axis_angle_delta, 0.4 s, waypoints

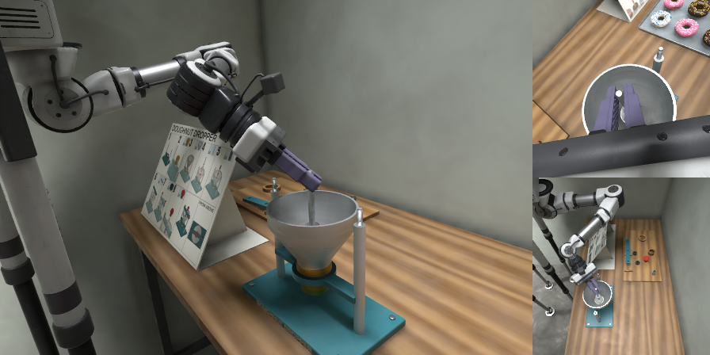R 397 -476 232, 36 -66 -66, -87 -49 1, 9. Base. Camera -11 -739 399, 72 62 -31, 63 -77 -8

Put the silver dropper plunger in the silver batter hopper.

position: 0.0 0.0 -0.9; rotation: 0.67 0.70 0.25 0.2; gripper: 0.0
